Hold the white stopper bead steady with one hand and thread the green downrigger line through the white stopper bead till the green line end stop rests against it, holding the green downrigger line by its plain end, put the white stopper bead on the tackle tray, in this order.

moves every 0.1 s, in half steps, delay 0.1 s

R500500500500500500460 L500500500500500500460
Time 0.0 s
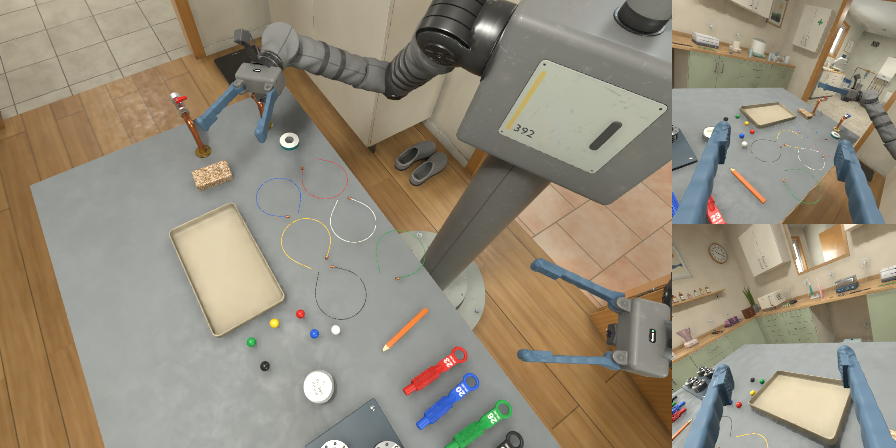C563 R452642376464507407409518536124e548674452 L577634285407517533530484594124e690677300

R505502497501500497460 L498504504499502498460
R513506495502498492460 L493510508494506494460
R528514488506496483460 L486522515489512488500
R543522482511492475460 L476534523483518482460
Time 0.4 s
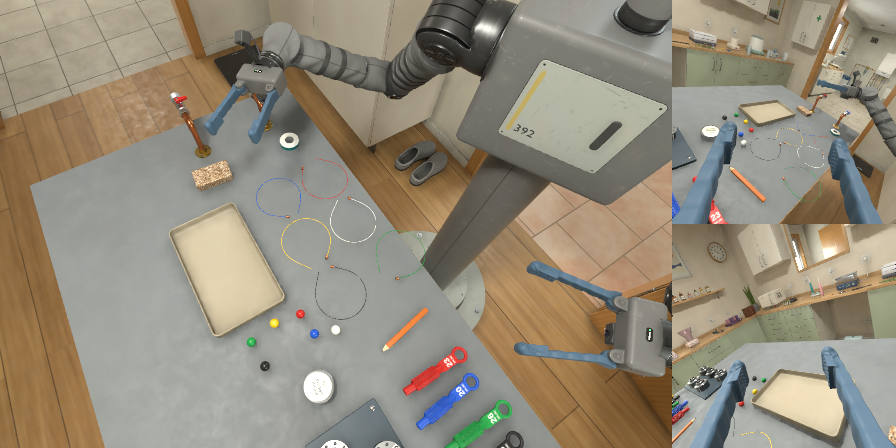C563 R453643375465509407409521536077e549674452 L576635286408520534532485594098e690677299

R555528475513490467469 L471542530478522478460
R563532473513490462500 L469548534474526476460
R567534473514490460500 L470550536474526476460
R567534473516490460500 L469552534473528474467
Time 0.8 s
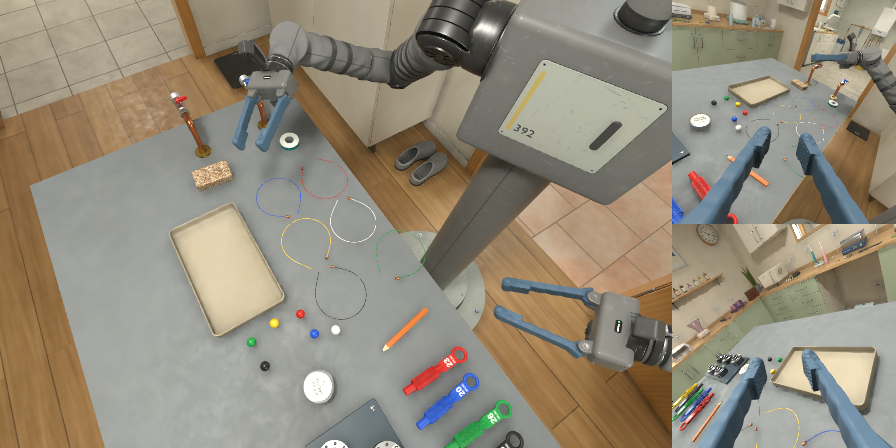C563 R463648371473522406413537533044e551670458 L571643292417537543543493590027e688671287

R569534472516488460500 L468552537473528474500
R569532472515488459500e486476524 L467552535473528474500e436460433
R569532472515488459500 L469550534473526474500e428462440
R569532472515488459500 L469550534473526474500e421460444
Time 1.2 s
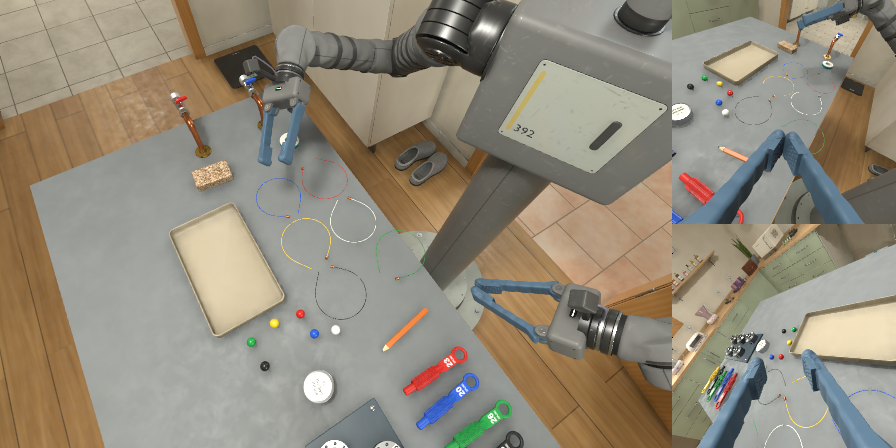C563 R475654365487536408423555532044e550665463 L565652299433556548558499582000e679664274

R569532472515488459500 L469550534473528474500e416456447
R570532473515488459500 L469550534473528474500
R569532472516488460500 L469550534473528474500
R567530473515488461500 L469548534473528474500
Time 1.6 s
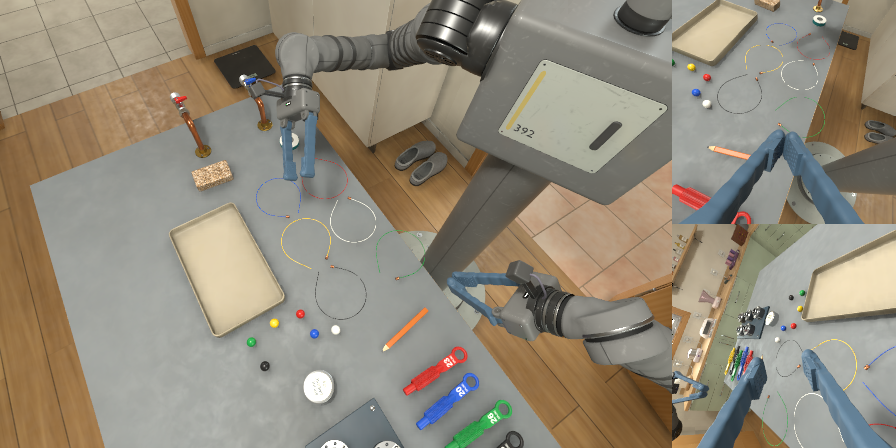C563 R488660360504546411436570533044e547662466 L559661305452574548571501570000e664656265

R567530473515490459500 L468548532472526472500
R568530474515490459500 L468548532473526474500
R570530473515488459500 L468548532473528474500
R570530473515488461500 L470548531473528474500
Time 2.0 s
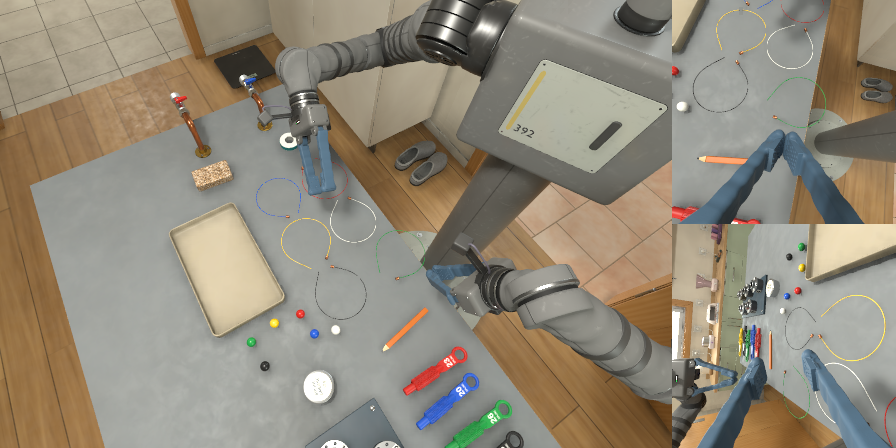C563 R500665355522550417454581536044e541660467 L553670311473587540582499557000e646647259

R570530473514488460500 L470548531472528475500
R568530474515490459500e473512481 L470548531472526475500e388454519
R566532474515490459500 L470548529473526474500
R562532476516488460500 L473550525474528476500
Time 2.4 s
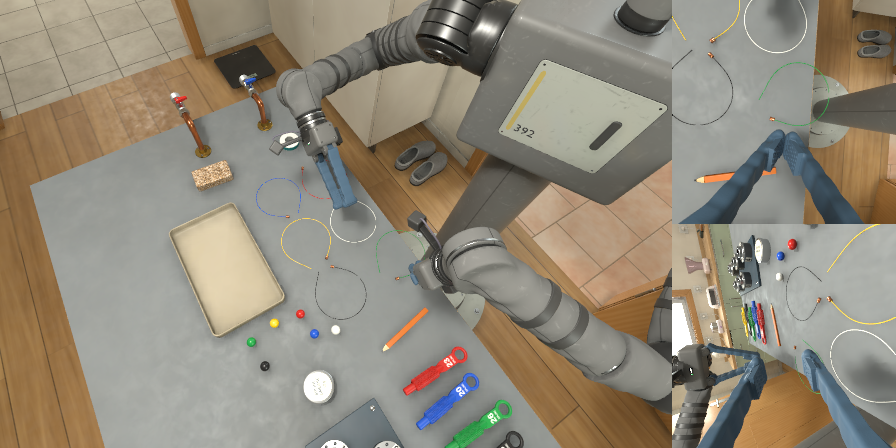C563 R513671350541549423473587541044e536660465 L548679317494596527590493543000e626638260

R553538481515488461500 L481552518474528476500
R539544487514490464500 L488556511475526477500
R524544493512492470500 L496548505477522481500
R512536497509494476500 L500538500483516487500
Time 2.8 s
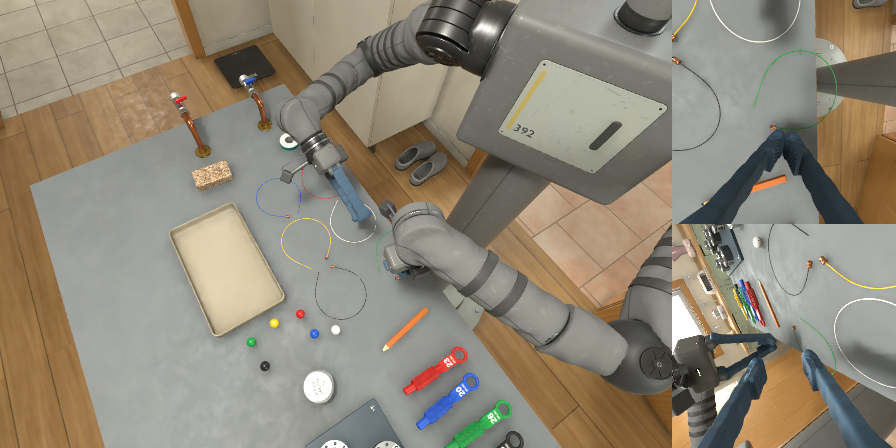C563 R522679346558544431492587549044e530663460 L545690320515598510595483527000e605629268

R504524500505496485500 L502522499491510492500
hold
hold
L500502500
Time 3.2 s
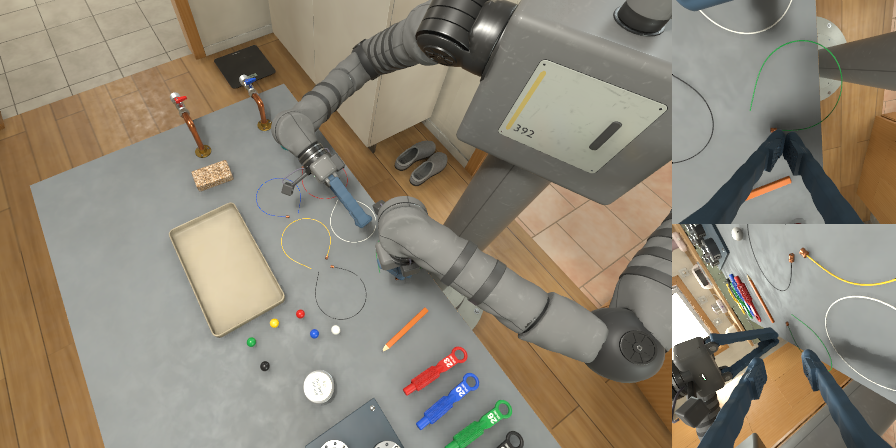C563 R523682346562541433497586550044e529663458 L545693320519598505595481524000e602627270

hold
hold
L500508500500496500500
L499520503500490500500
L500530504500488500500
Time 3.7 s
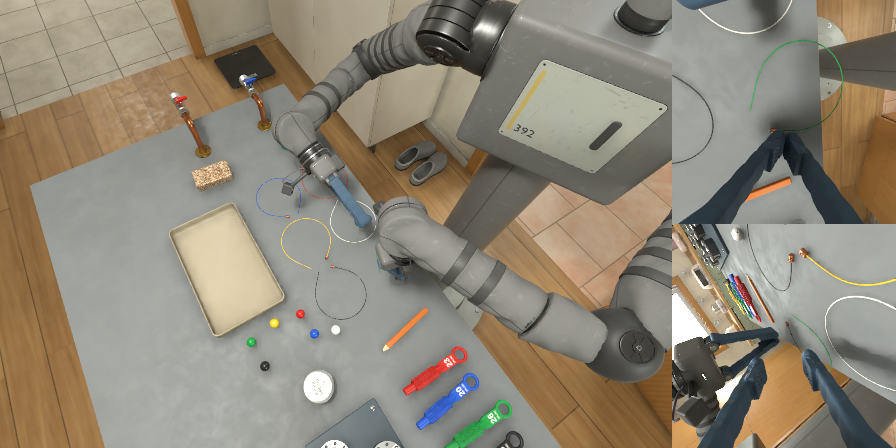C563 R523682346562541433497586551044e529663459 L545694320519598505595481524000e602628271

L500534504500490500500e508532509
L501530502500494500500
L500522500
L501514497
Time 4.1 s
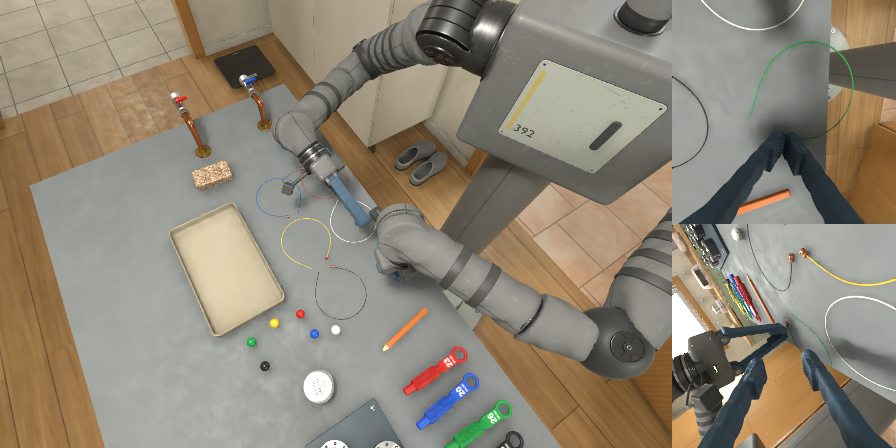C563 R523682346562541433497586551044e529663459 L545699321519598506593481530000e603632272

L501506495
L502504492
L502502492
L502502492
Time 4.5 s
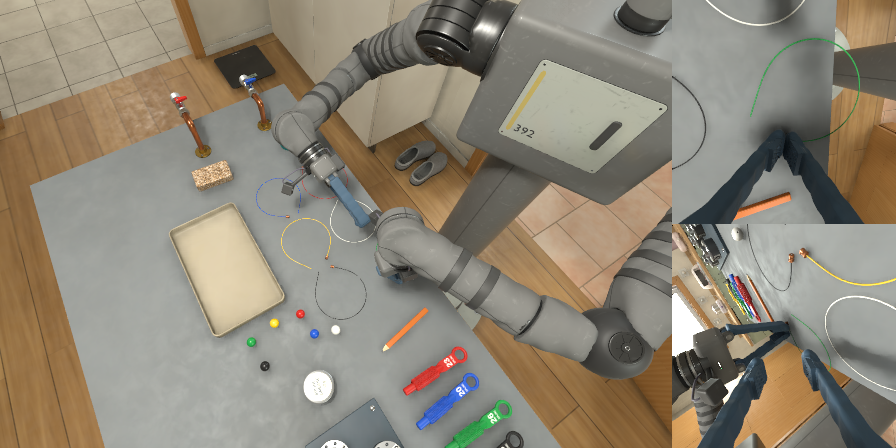C563 R523682346562541433497586551044e529663459 L545701320518598506593481531000e604633272

hold
hold
hold
hold
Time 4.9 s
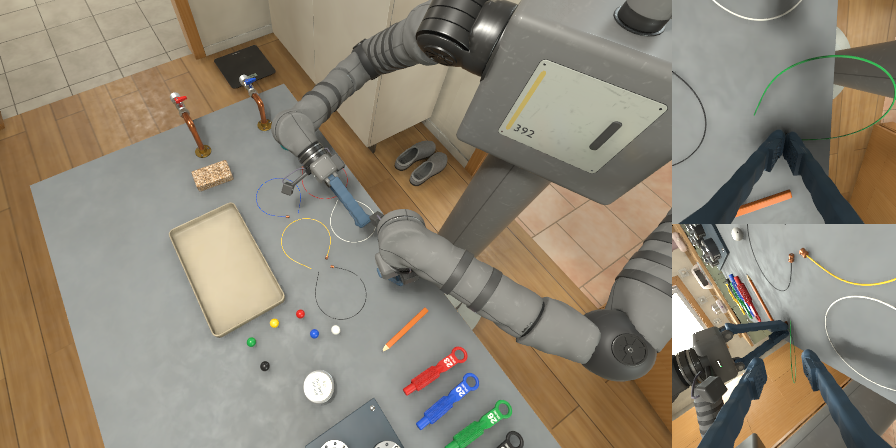C563 R523682346562541433497586551044e529663459 L545701319518598506593481531000e604633271

hold
R500502500500500500482
R507506496502500499500
R515512489
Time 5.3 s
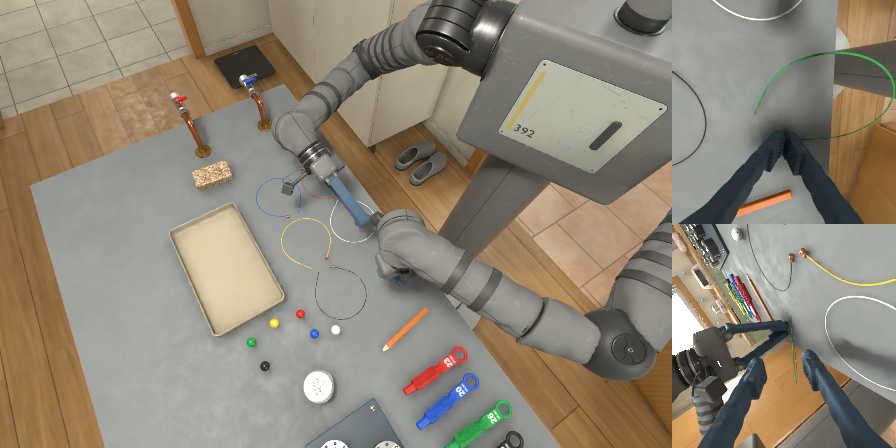C563 R523682346562541433497586551044e529663459 L545701319518598506593481531000e604633271

R530522480504502500500
R539530475506502499500
R544534472508502498500e519522482
R542532473
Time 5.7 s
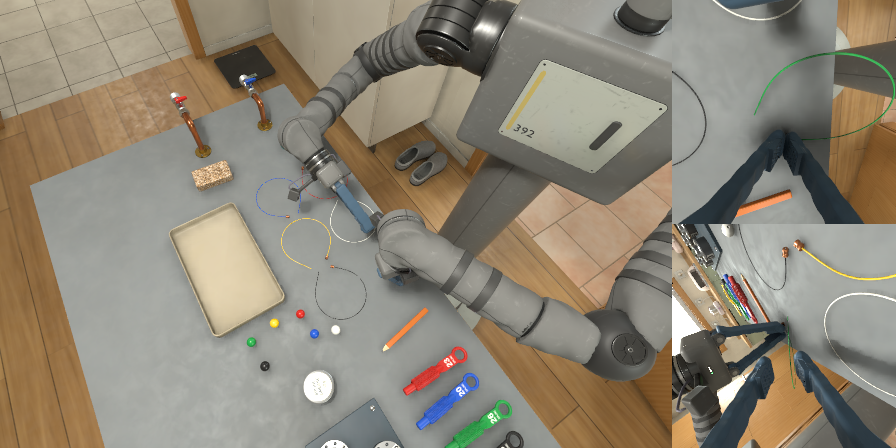C563 R527686343562542434498585553026e530665457 L545701319518598506593481531000e604633271

R539528475
R532524479
R523516484
R515510489
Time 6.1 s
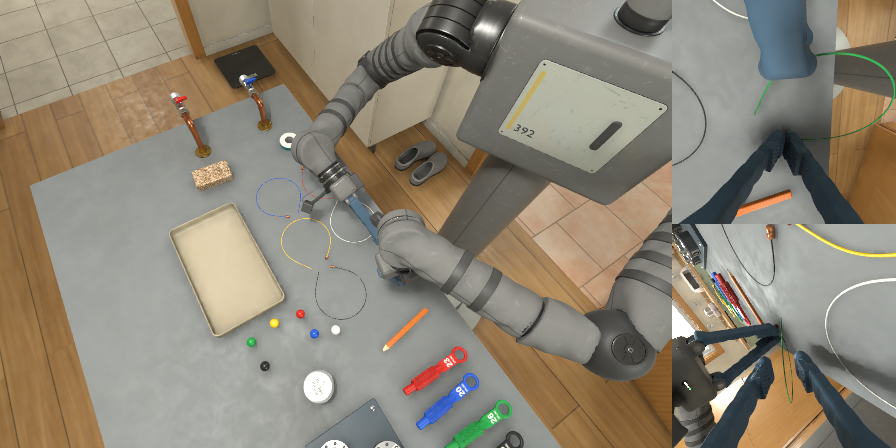C563 R534691339562543435499584554026e534669454 L545701319518598506593481531000e604633271

R508504493
hold
hold
R500500500502500499474
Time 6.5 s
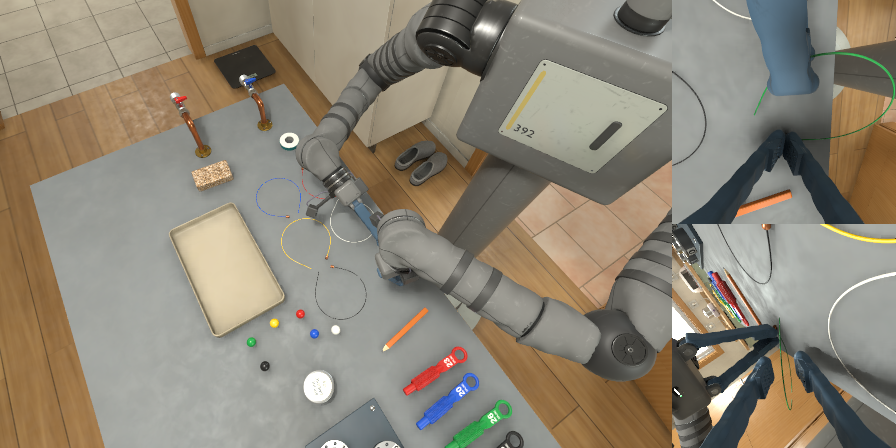C563 R536692337562543435499584555026e534670454 L545701319518598506593481531000e604633271

hold
hold
hold
hold
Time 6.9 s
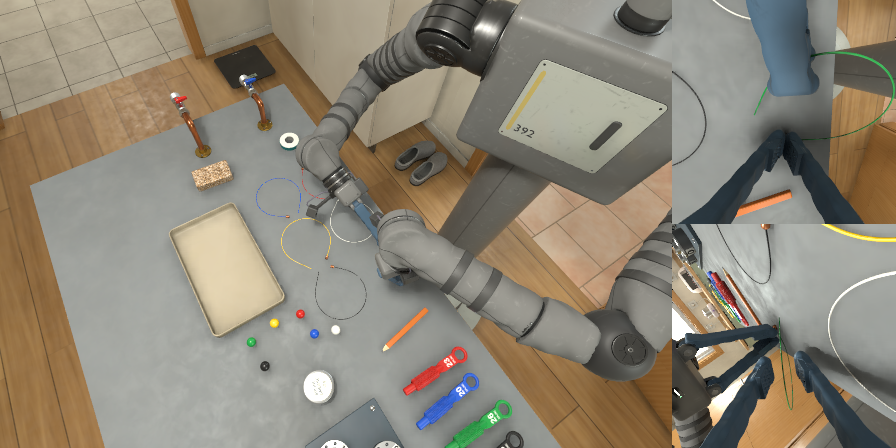C563 R536692337562544435499583555019e534670453 L545701319518598506593481531000e604633271

hold
hold
hold
L500494500500500500532
L499486498
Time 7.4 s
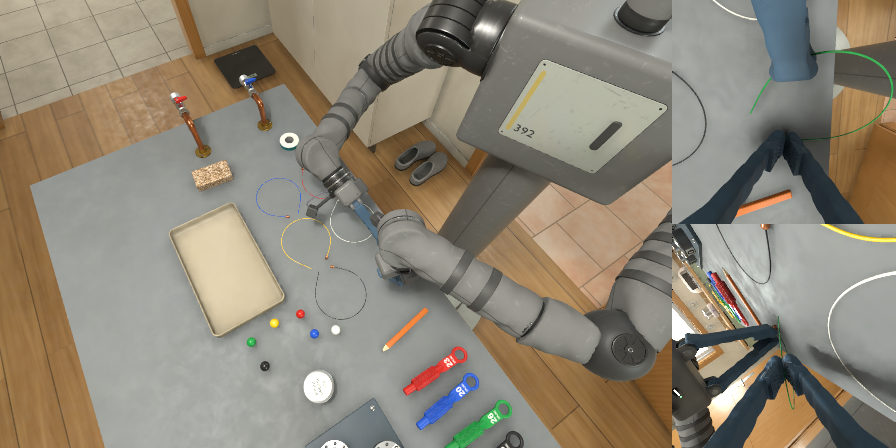C563 R536692337562544435499583555000e534670453 L545701319518598506593481531000e604633271

L492474491498504501500
L486466480496508505500
R500498500499498503500 L475464466492514507500
R500494500498496504500 L467468452491520508500
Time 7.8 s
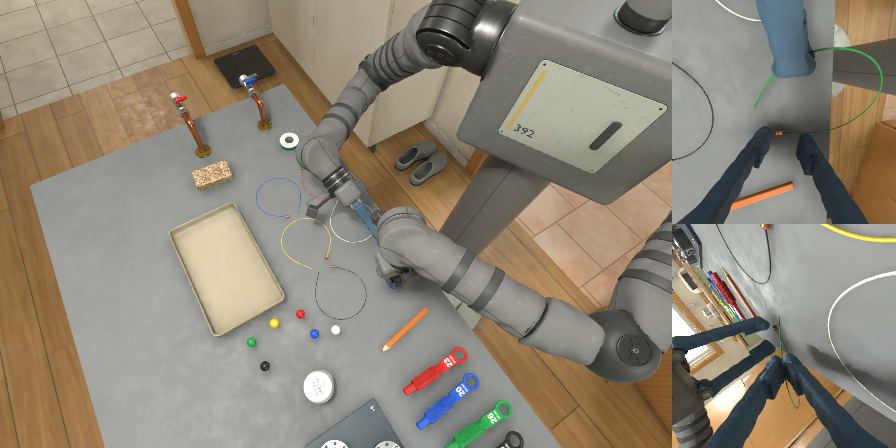C563 R536692337562544435499583555000e534670453 L544696317517599504594483528032e603628270

R500484500492492507500 L460472442489524509500e491460492
R498472501488488511500 L455476438488526511500
R498456501482482517500 L454476437486528512500
R496442500477478520500 L453476435486528512500
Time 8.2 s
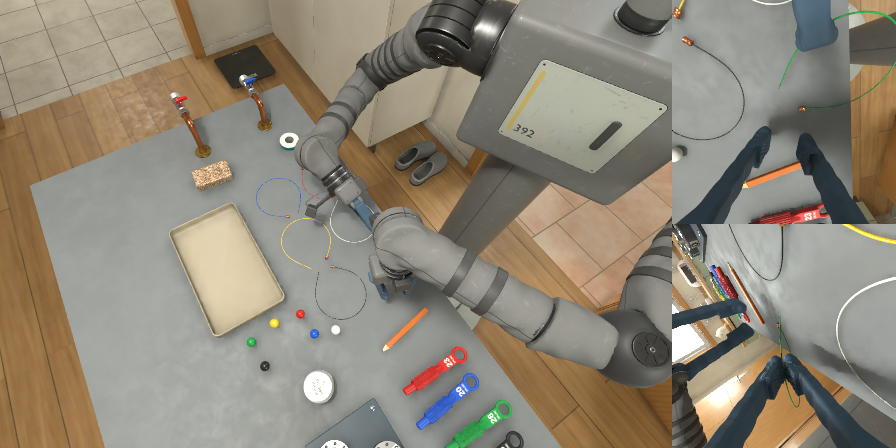C563 R536689337563544436491586551000e530668453 L536691306511599495598490515032e602621268

R491430501475476521500e456486491 L455476438488526511500
R488422500475476524500 L458478443488524511500
R486418499475476524500 L468484454492520509500
R487416501475474524500 L476488467492514507500
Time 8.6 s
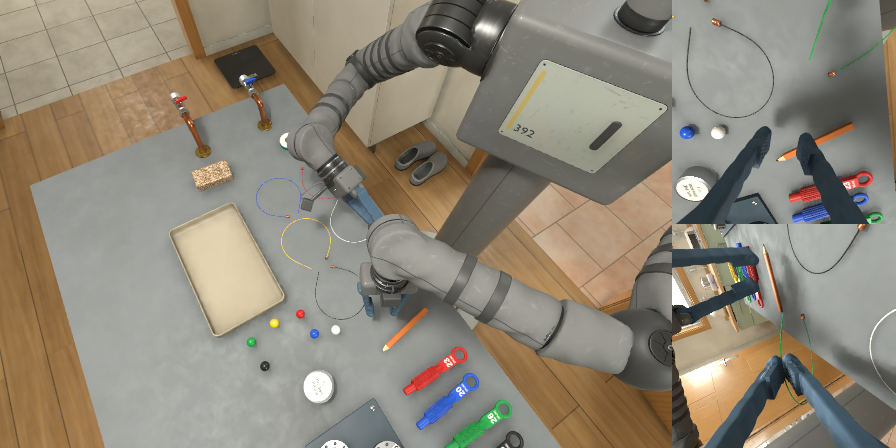C563 R534676337566544439472589535000e521665452 L528687296502599487600498499032e601615267

R486416499474474522500 L487494482496508505500
R484416500474474522500
R486420499475476521500e443480473
R486426499477478520500e447480473
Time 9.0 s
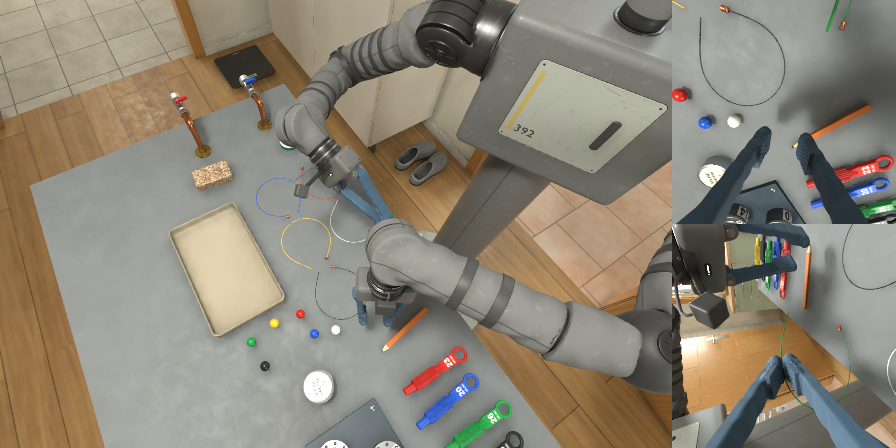C563 R532661337569545443455588515000e509661448 L526686292499599484600500494032e602614267

R490442499483482515500e459484477
R493460500487488510500
R497478499
R500492500497498502500
